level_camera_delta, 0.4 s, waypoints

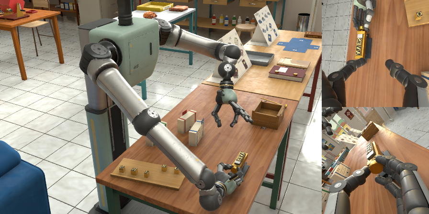R 257 859 1103, 49 16 86, 63 62 -47, 20, tips 0 -17 144, 23 9 145, 0 21 147, -23 5 144. L 252 738 1273, -7 82 -57, -84 26 48, 38, tips 0 29 145, 23 -103 129, 0 -27 147, -23 -102 129. Base. Camera 1714, -1 46 89, 100 3 0

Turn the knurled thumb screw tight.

R499500500515505526486t500509497i500499499m500488496r500503501 L500500500500500500499t500500500i500500500m500500500 B500500500
